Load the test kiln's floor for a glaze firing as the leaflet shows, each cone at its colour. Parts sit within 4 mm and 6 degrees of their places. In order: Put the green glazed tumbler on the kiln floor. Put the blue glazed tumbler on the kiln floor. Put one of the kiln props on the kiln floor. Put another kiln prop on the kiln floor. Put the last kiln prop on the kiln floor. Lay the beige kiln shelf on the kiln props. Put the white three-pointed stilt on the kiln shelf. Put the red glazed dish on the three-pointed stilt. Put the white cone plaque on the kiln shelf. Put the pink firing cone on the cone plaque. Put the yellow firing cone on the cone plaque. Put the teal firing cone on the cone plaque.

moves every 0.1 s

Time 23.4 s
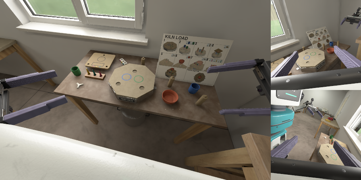C553 R558556298404525509503476597128e622568223 L438557305579518559560497420128e402587205

hold
R499499503499501500500
R497498508498503499500
R497498512496507498500
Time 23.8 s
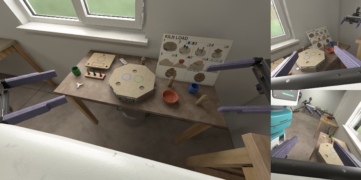C553 R557556301404526511506479598128e622568224 L438557305579518559560497420128e402587205

R497498513494510497500
R498499512492513497500
R500500512491515497500
R501500513491515496500
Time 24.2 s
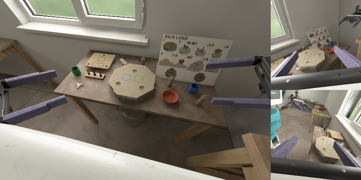C553 R557555306410533527525490596128e625564220 L438557305579518559560497420128e402587205

R501500513491515496500
R502501512491515496500
R504501511491515496500
R505502511491515496500
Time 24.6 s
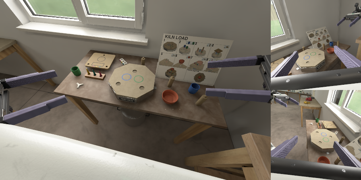C553 R558556312420544541546501589128e628557217 L438557305579518559560497420128e402587205

R506503511491515496500
R507503510491515496500
R509503509491515496500
R510504507491515496500
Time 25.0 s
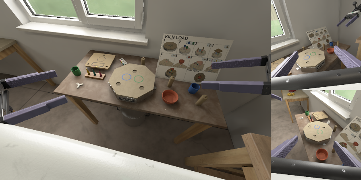C553 R561557315432554550563509577128e630549216 L438557305579518559560497420128e402587205

R510505506491515496500
R510505505491515496500
R511505504491515496500
R512506503491515496500
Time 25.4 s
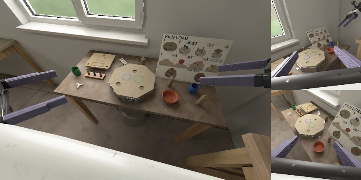C553 R566559318448565556580514558128e631546218 L438557305579518559560497420128e402587205

R512506503491515496500
R511506502491515496500
R512505501491515496500
R512505500490515497500
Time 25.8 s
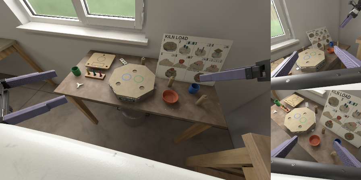C553 R572562319468576556593515533128e631546225 L438557305579518559560497420128e402587205

R512506499490515496500
R512506499491515496500
R511506498491515496500
R511506497490515496500
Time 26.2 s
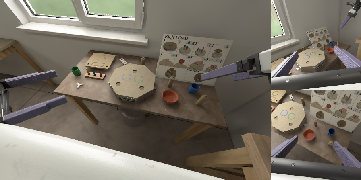C553 R576564318483584551598513511128e629545234 L438557305579518559560497420128e402587205

R511505498491515496500
R511505497491515496500
R512505496491515496500e495490518
R512505497491514496500e498485513
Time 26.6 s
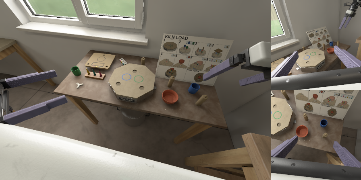C553 R582567316501592539598506484128e627543242 L438557305579518559560497420128e402587205

R511505496492512496500e497485512
R511505496493510497500e500488505
R512505496495507498500e501492500
R509504497497504499500e503496496
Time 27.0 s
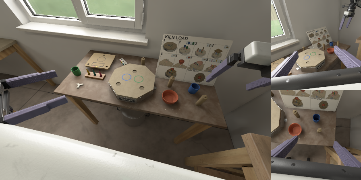C553 R587569315509595530596500471128e626538245 L438558305579518559560497420128e402587205

R504502499
hold
hold
B500500501
B500500506
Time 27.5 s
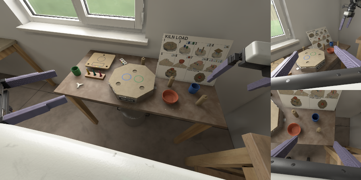C553 R588569315509595529595500469128e627537245 L438557305579518559560497420128e402587205

B500500515
B500500526
R499500501 L499500500 B500500536
B500500545
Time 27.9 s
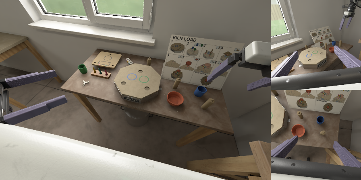C553 R588569315509595529595500470128e626537247 L438557305579518559560497420128e402587204

B500500553
B500500560
R499500500 B500500566
L499500499 B500500570
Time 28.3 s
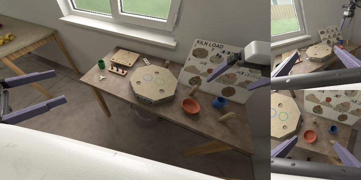C553 R588569315509595529595500470128e626537249 L437557305579518559560497420128e402587203

B500500574
B500500577
B500500578
B500500577
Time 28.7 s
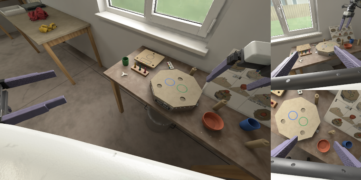C553 R587569315509595528595500470128e626537245 L437557304579518559560497420128e402587205

B500500575
B500500571
B500500567
B500500561
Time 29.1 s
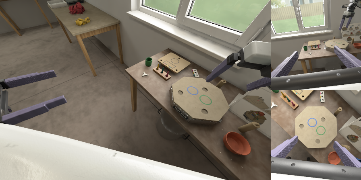C553 R587569315509595528595500470128e626537245 L437557304579518559560497420128e402587205

B500500554
L501500501 B500500546
B500500538
R501500500 L501500500 B500500528
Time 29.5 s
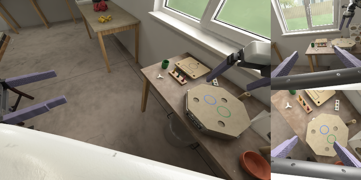C553 R587569315509595528595500470128e626537245 L437557305579518559560497420128e402587205

B500500518
R501500499 B500500508
L501500500 B506500502
B517500500
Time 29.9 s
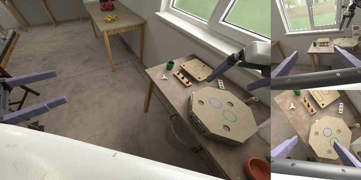C553 R588569315509595529595500470128e627537246 L437557305579518559560497420128e402587206

B531500500
B543500500
B552500500
B558500500
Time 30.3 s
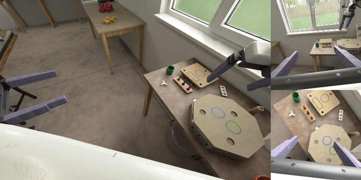C553 R588569315509595529595500470128e627537245 L438557305579518559560497420128e402587205

B560500500
B558500500
L500500500 B552500501
B543500501
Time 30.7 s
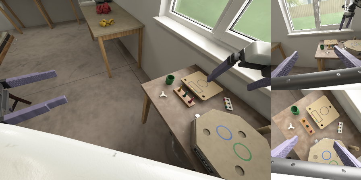C553 R588570315509595528595500470128e626537244 L438557305579518559560497420128e402587205

B532500500
B519500500
B506500499
B499500494
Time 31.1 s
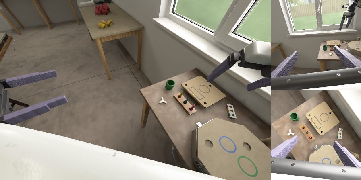C553 R588570315509595528595500470128e626537244 L438557305579518559560497420128e402587205

B499500485
B500500475
R502501501 B500500467
R501500499 L501500500 B500500459
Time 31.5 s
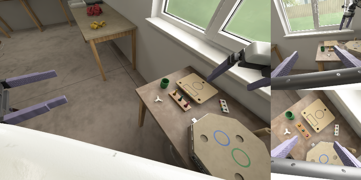C553 R588569315509595529595500470128e627537244 L438557305579518559560497420128e402587205

B501500451
R500500500500501500500 B501500443
R501501500 L500500501 B500500437
B500500433
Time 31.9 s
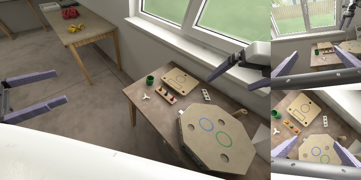C553 R588569314510595529595500469128e627537241 L438557305579518559560497420128e401587207

B500500429
B500500425
R500500500 L501500500 B500500422
B500500421
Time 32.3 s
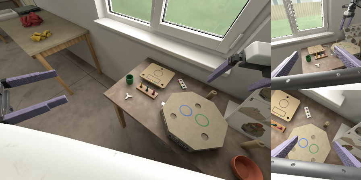C553 R588569314510595529595500469128e627537244 L438557305579518559560497420128e402587205

L500500500 B500500421
B500500422
B500500424
B500500428
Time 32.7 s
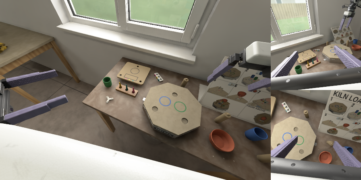C553 R588569314509595529595500469128e627537244 L438557305579518559560497420128e402587205

B500500432
B500500437
B500500443
B500500450
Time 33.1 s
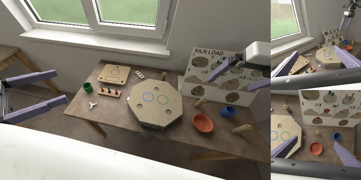C553 R588569314509595529595500469128e627537242 L438557305579518559560497420128e401587207

B500500458
R499500501 L499500500 B500500466
B500500475
B500500484
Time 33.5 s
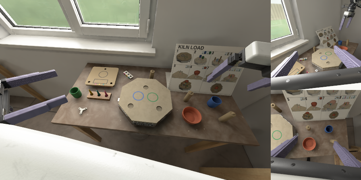C553 R588569315509595529595500469128e627537245 L438557305579518559560497420128e402587205

R499500500 L499500499 B500500493
R499500500500499500500
hold
hold
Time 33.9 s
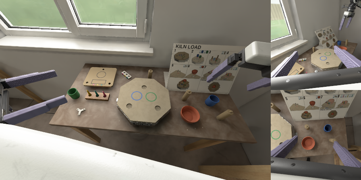C553 R588569315509595529595500470128e627537245 L438557305579518559560497420128e402587205

hold
R500502500 L500502500
R500507500e500507500 L500507500e500507500
R500515500e500516500 L500515500e499516500
R500521500e500521500 L500521500e500521500
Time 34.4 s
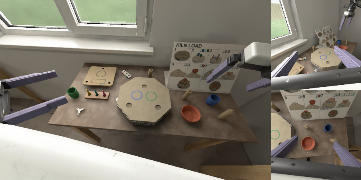C553 R588570315509595529595500470128e627539245 L438558305579518559560497420128e402589205

R500522500e500521500 L500522500e501521500
R500519500e500520500 L500519500e499520501
R500513500e500515501 L500512500e497515501
hold
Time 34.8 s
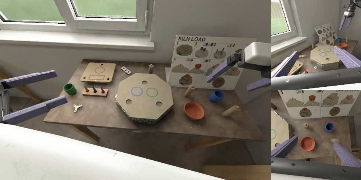C553 R588569315509595529595500470128e627537245 L438557305579518559560497420128e402587205

L500501500
hold
hold
hold
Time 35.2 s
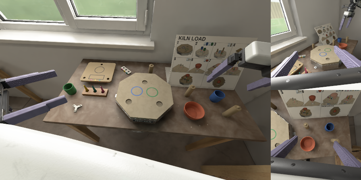C553 R588569315509595529595500470128e627537245 L438557305579518559560497420128e402587205

L499505506
L499512514500500500480
L497520523
L494526529499499500468
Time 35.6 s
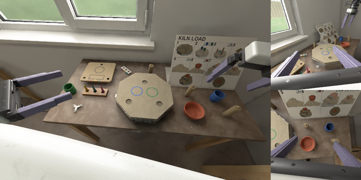C553 R588569315509595529595500470128e627537245 L437564312579518559560497420110e401589209

L491528530495496502500
L489526527491492505490
L489523522489489506500
L490520518488487506494
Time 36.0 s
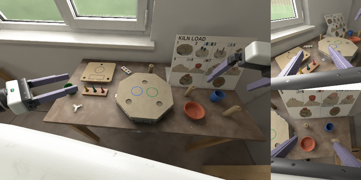C553 R588569315509595529595500470128e627537245 L432575324570531565570491429083e396588213

L489518515487487506500
L489517514487488506500
L488517514487488506500
L487517514487488507500
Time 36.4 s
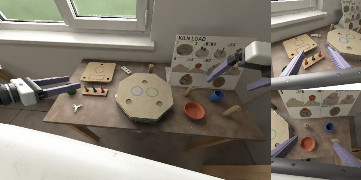C553 R588569315509595529595500470128e627537245 L427583330553551568583486446083e388583216

L487517513487488506500
L486517512487488506500
L485517511487488506500
L484517510488488506500
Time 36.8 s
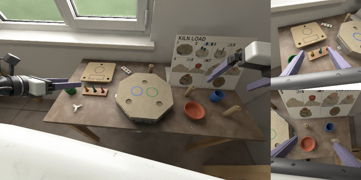C553 R588569315509595529595500470128e627537245 L421591335535568564592485465083e379577225

L483516510488488506500
L484515509487488506500
L483515508486488506500
L482515507487488506500
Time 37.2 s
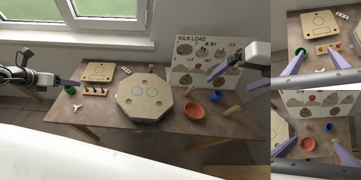C553 R588569315509595529595500470128e627537245 L413597340517582554598489485083e371569238

L481514506488488506500
L481513505488489506500
L480513504488490505500
L479512504489490505500
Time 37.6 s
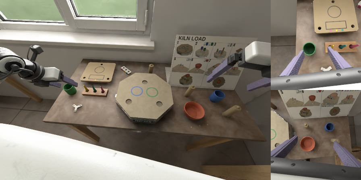C553 R588569315509595529595500470128e627537245 L404603342502592539600497503083e366558250

L480510504493493504500
L483508503496496502500
L491505501
hold
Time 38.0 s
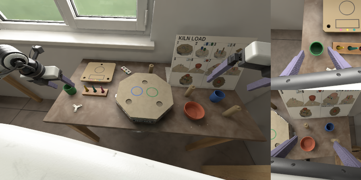C553 R588569315509595529595500470128e627537245 L399606343497594534600500509083e365553255

L500500500
hold
L500502501
L501508503
L502515507
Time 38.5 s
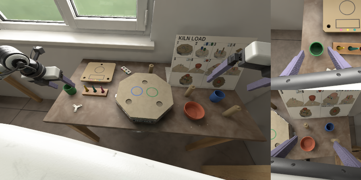C553 R588569315509595529595500470128e627537245 L399607343497594534600500509083e365553255

L501522510
L500526511
L500523509
L500515506
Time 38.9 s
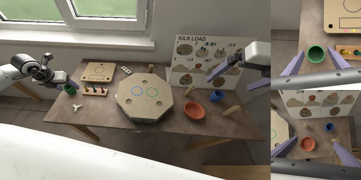C553 R588569315509595529595500470128e627537245 L399617347497594534600500509083e366553258

L500508502
hold
L500500500
L500499500500500500460
L500500500500500500460
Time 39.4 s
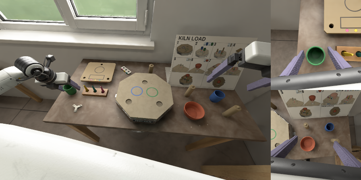C553 R588569315509595529595500470128e627537245 L399620348497594534600500509083e366554259

L500500500500500500460
hold
hold
L500500500500500500460
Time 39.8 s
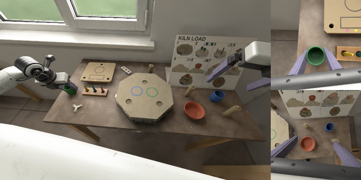C553 R588569315509595529595500470128e627537245 L399620348497594534600500509055e366554259

L500500500500500500490
L500500500500500500490
L500500500500500500490
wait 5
L500493499
L501486498
L505477494500501500500
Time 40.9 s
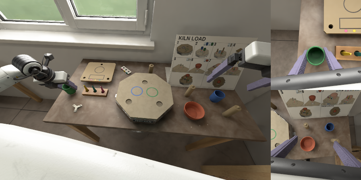C553 R588569315509595529595500470128e627537245 L399617348497594534600500509054e366553258

L511469491500502500500
L522466489500504500500
L533467489500506500500
L537474492499507500500
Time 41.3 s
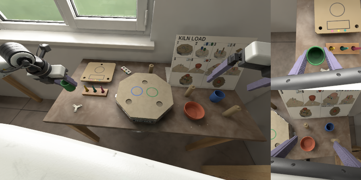C553 R588569315509595529595500470128e627537245 L409603343499594535600500503054e365547260

L534482493499506500500e502490517
L535485495500506499500e511523518
L543487496500508499500e518535526
L550487496500509500500e524532534
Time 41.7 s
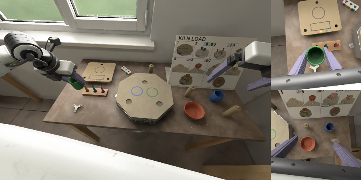C553 R588569315509595529595500470128e627537245 L425596341503594534600500493054e369551270

L553488496500509500500
L553490497500509499500e531519538
L553493497500509499500e527504537
L552494498500509499500e526494536
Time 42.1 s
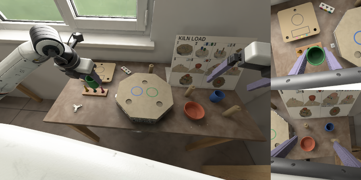C553 R588569315509595529595500470128e627537245 L449592339507594533598500479054e382559287

L552495498500509499500e528489535
L553497498500510499500e530492532
L553498498500510499500e533492530
L553499498500509499500e536493528
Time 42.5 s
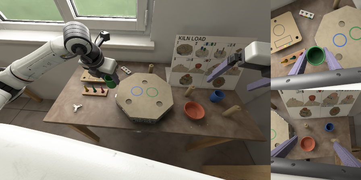C553 R588569315509595529595500470128e627537245 L472590338512594532594500465054e396555302

L553501499500509500500e540499524
L553502499500509500500
L552503499500509499500
L552505499501509499500
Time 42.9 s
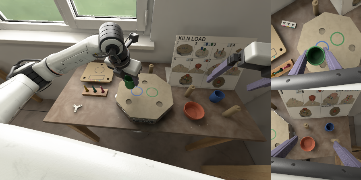C553 R588570315509595529595500470128e627537245 L496591337516594530588500452054e416556311

L552507499501508499500
L550509499500507499500
L543511500500505499500
L533513500
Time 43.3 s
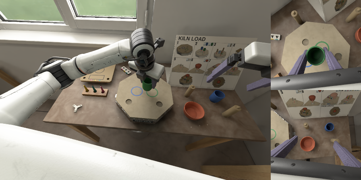C553 R588570315509595529595500470128e627537245 L515595337519594528583500444054e434556314

L519514500
L508513500
L502507501
hold
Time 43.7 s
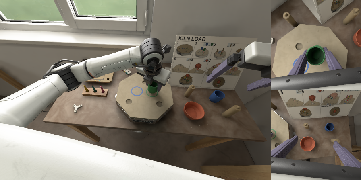C553 R588570315509595529595500470128e627537245 L523601337519594528582500443054e438558314

hold
L500505499500501500500
L501509499
L501509500
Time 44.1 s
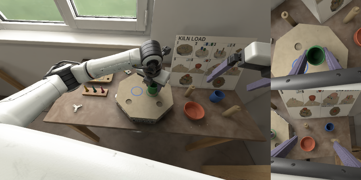C553 R588570315509595529595500470128e627537245 L523602337520594528582500442054e438559313

L500507500
L500504500
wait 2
L500501500500500500514
hold
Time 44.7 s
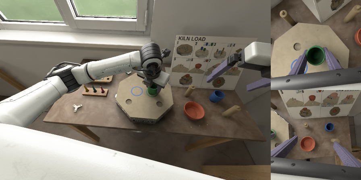C553 R588570315509595529595500470128e627537245 L523604337520594528582500442054e437560313

hold
hold
hold
hold
R503502501 L499498499
